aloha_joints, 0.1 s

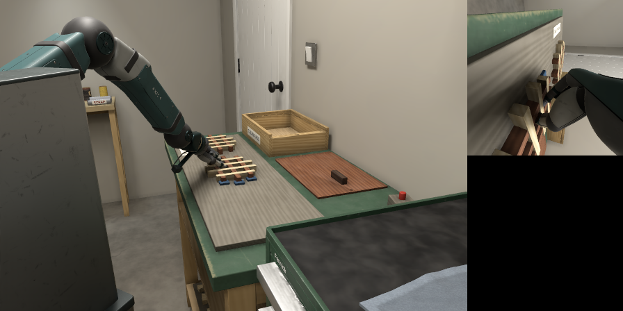R joints 89 58 84 -20 -58, 56 -741 34, -50 -53 -68, 70 -72 4, 5, tips 14 30 124, 16 60 125, 6 40 64. Torso joints 662. Base. Camera -560 205 465, 49 -81 -34, -86 -50 -4
[1.548, 1.004, 1.462, -0.348, -1.021, 0.05, 0.014, 0.030, 0.124, 0.016, 0.060, 0.125, 0.006, 0.040, 0.064, 0.662, 0.000, 0.000, 0.000]

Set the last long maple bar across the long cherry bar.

[1.549, 1.004, 1.462, -0.348, -1.021, 0.08, 0.015, 0.030, 0.124, 0.015, 0.064, 0.125, 0.006, 0.040, 0.066, 0.662, 0.000, 0.000, 0.000]
